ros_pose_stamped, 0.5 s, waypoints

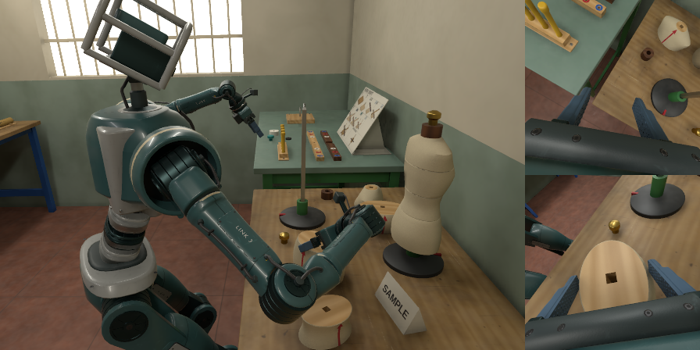R 422 -205 103, -9 76 -64, 99 11 0, 106. L 531 372 273, 54 -10 -84, -18 -98 0, 66. Base. Camera -117 -914 651, 43 83 -37, 88 -47 -2
right_pose: {position: {x: 0.4217, y: -0.2051, z: 0.1029}, orientation: {x: -0.605, y: -0.675, z: -0.280, w: 0.316}}
right_gripper: {position: 0.1059}
left_pose: {position: {x: 0.5314, y: 0.3720, z: 0.2726}, orientation: {x: 0.955, y: -0.085, z: 0.283, w: 0.026}}
left_gripper: {position: 0.0658}
base: {forward: 0.0000, left: 0.0000, turn_left: 0.000}

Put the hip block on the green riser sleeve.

right_pose: {position: {x: 0.4243, y: -0.1824, z: 0.2144}, orientation: {x: -0.640, y: -0.642, z: -0.299, w: 0.299}}
right_gripper: {position: 0.0959}
left_pose: {position: {x: 0.5311, y: 0.3722, z: 0.2728}, orientation: {x: 0.955, y: -0.085, z: 0.283, w: 0.026}}
